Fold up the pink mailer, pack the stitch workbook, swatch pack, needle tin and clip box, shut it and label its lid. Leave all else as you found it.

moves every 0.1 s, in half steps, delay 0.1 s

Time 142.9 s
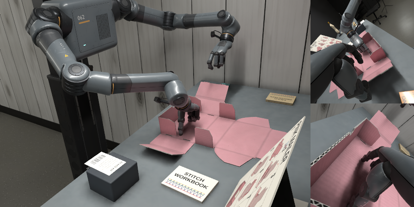C526 R518659509501600501554499584073t517484621i529604624m506544575r487540567e425585475 L559620570491599486555517582028t517484609i527422611m506457576r487460567e511574647

Lt500523514i502475513m500463546r499479546
Lt500525509m500440540r496446551
Lt500518502m500446521r495441535
Li500495499m500472503r496456510
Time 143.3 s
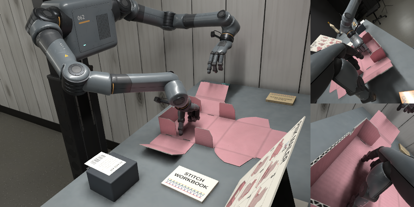C526 R518659509501600501554499584073t517484621i529604624m506544575r487540567e425585475 L559620570491599486555517582093t517510623i529397624m506404625r484417623e511574647

Lm500489499r498477499
Lr499488498
hold
hold
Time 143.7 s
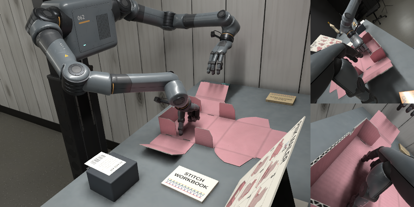C526 R518659509501600501554499584073t517484621i529604624m506544575r487540567e425585475 L559620570491599486555517582096t517513622i529394623m506394625r482394621e511574647

L506504495t500498501i500501500m500501500r500500499
L507506483501500498500t500488502i499506501m500506500r501506500
L509508467503500495500t500482502i499511501m500512500r501512500
L511508439507500493500i499514501m500512500r501513500
L513510416510500490500t500490500i499513500m500512500r501512500
